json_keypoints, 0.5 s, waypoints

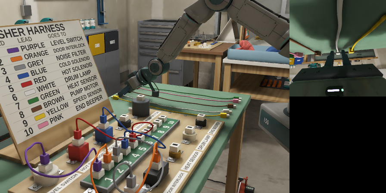R 650 -438 19, 65 -45 -62, 57 82 0, 24. Base. Camera 672 871 417, -9 -95 -30, -100 9 0
{"arm": {"points": [572.1, -384.4, 93.5, 637.5, -456.0, 19.5, 662.2, -419.8, 19.4]}, "base": [0.0, 0.0, 0.000]}

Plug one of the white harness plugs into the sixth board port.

{"arm": {"points": [572.7, -385.5, 92.7, 644.8, -447.2, 18.6, 656.1, -430.7, 18.6]}}
